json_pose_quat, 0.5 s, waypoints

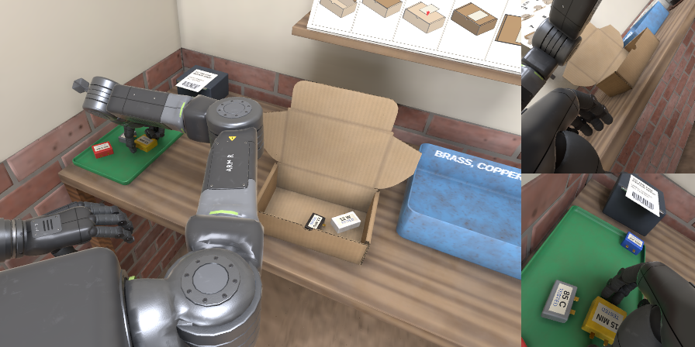R 679 -200 20, 11 8 -99, 60 -80 0, 57, tips 15 10 124, 24 83 125, 6 83 125, -10 40 66, -21 39 59. L 328 -99 62, 18 -49 -85, 0 87 -50, 60, tips 15 -10 125, 21 -84 125, 4 -84 125, -13 -85 121, -28 -87 109. Base. Camera -127 -188 614, 68 -29 -68, -36 -93 4
{"right": {"position": [0.679, -0.200, 0.020], "rotation": [0.022, -0.946, -0.317, -0.064], "gripper": 0.057, "thumb": [0.015, 0.010, 0.124], "index": [0.024, 0.083, 0.125], "middle": [0.006, 0.083, 0.125], "ring": [-0.010, 0.040, 0.066], "little": [-0.021, 0.039, 0.059]}, "left": {"position": [0.328, -0.099, 0.062], "rotation": [0.086, -0.024, 0.962, -0.258], "gripper": 0.060, "thumb": [0.015, -0.010, 0.125], "index": [0.021, -0.084, 0.125], "middle": [0.004, -0.084, 0.125], "ring": [-0.013, -0.085, 0.121], "little": [-0.028, -0.087, 0.109]}, "base": [0.000, 0.000, 0.000]}

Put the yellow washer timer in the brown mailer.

{"right": {"rotation": [0.022, -0.946, -0.317, -0.063], "gripper": 0.041, "thumb": [0.015, 0.019, 0.125], "index": [0.024, 0.073, 0.126], "middle": [0.006, 0.074, 0.125]}, "left": {"index": [0.022, -0.085, 0.125], "middle": [0.004, -0.085, 0.125]}}
